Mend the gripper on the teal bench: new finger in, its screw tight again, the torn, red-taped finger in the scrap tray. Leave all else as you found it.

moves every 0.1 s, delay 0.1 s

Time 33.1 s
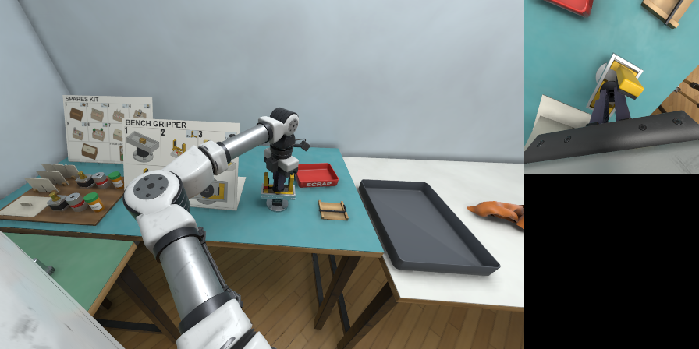C538 R517612375500600500575500434011e457564309

R501499499501443500500
R501499499500443500500
R501499499500443500500
R501499499500443500500
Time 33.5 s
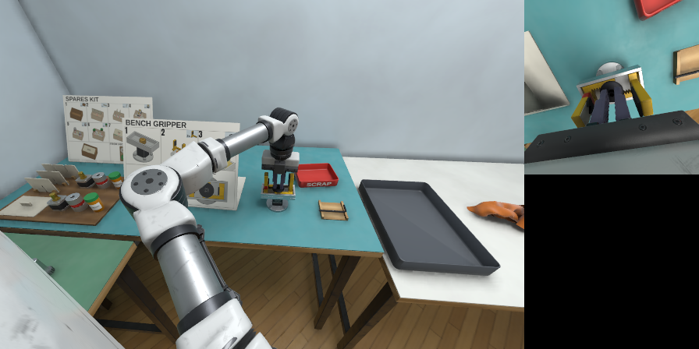C538 R517612375500600500600500507011e457561309

R501499499501443500500
R501499499501443500500
R501499499500443500500
R501499499500444500500e503491499
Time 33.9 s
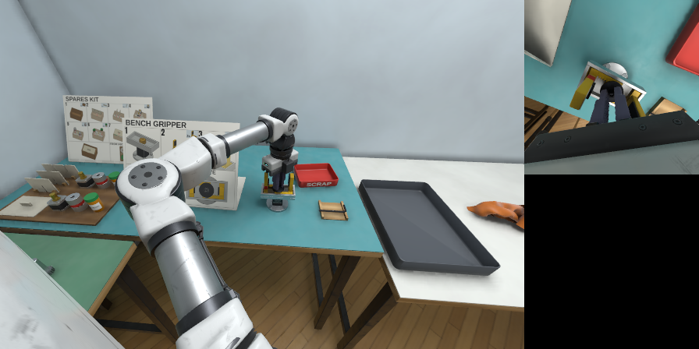C538 R517612375500600500565500576011e458556308

R501499499500444500500
R501499499500443500500
R501499499501443500500
R500499499501443500500
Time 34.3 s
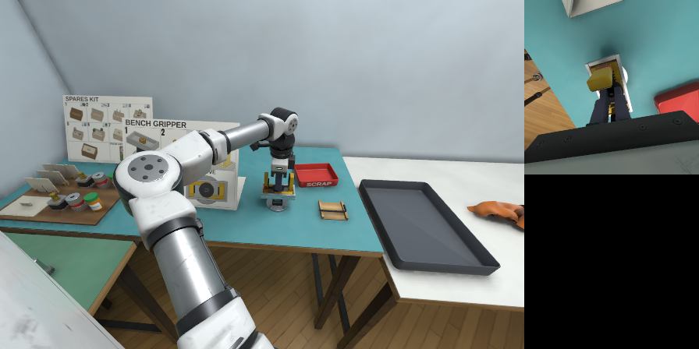C538 R517612375500600500493500600011e459552307

R500499499500446500500
R500499499500465500500
R500499499500485500500
hold
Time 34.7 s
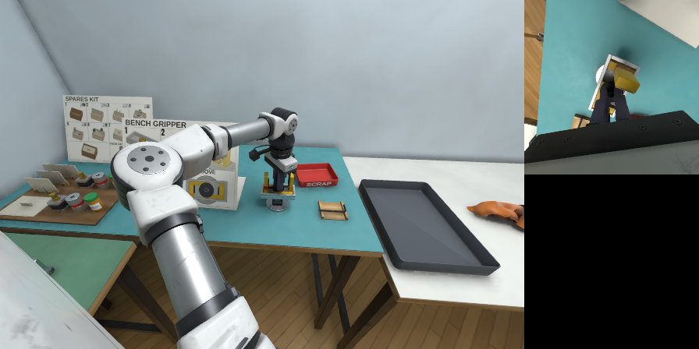C538 R517612375500600500446500584011e460549306

hold
R500499499500499500510
hold
R500499499500502500500
R500499499500509500500
R500499499499527500500
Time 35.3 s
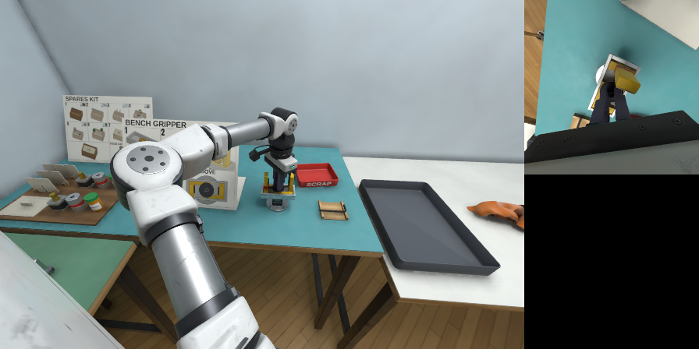C538 R517612375500600500450500586011e460549306

R501499499499546500500e497512503
R500500500500556500500
R500501501500558500500
R500500500499558500500
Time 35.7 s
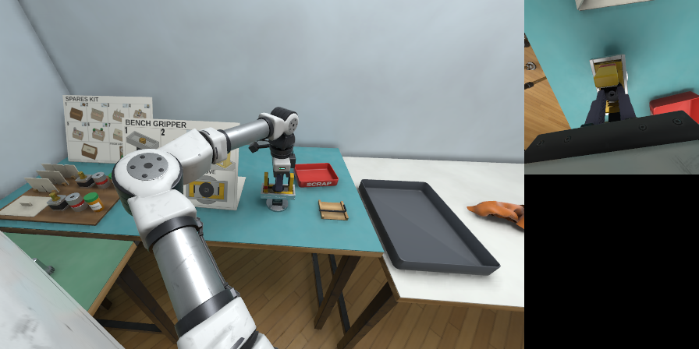C538 R517612375500600500519500598021e458553307

R501500500499559500500
R500501500500559500500e497514503
R500500500500558500500
R500500500499558500500
